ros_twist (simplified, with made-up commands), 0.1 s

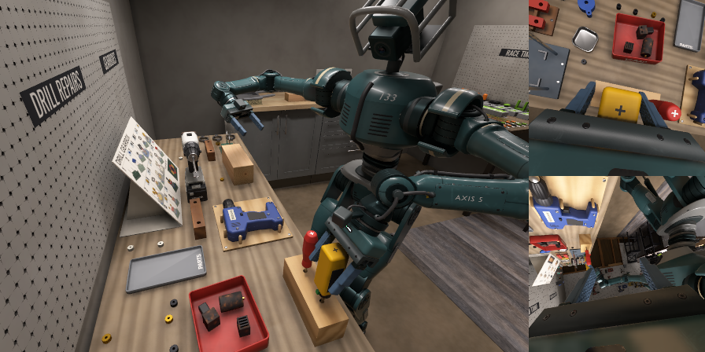R 357 -288 269, -17 85 -50, -98 -20 -1, 78. L 531 259 170, 47 -15 -87, -29 -96 0, 73. Base. Camera 844 475 592, -51 -70 -50, -82 57 3

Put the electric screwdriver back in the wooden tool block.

right_twist: {linear: {x: 0.000, y: 0.000, z: 0.000}, angular: {x: 0.00, y: 0.00, z: 0.00}}
right_gripper: {position: 0.078}
left_twist: {linear: {x: 0.000, y: 0.000, z: 0.000}, angular: {x: 0.00, y: 0.00, z: 0.00}}
left_gripper: {position: 0.073}
cmd_vel: {linear: {x: 0.000, y: 0.000}, angular: {z: 0.00}}
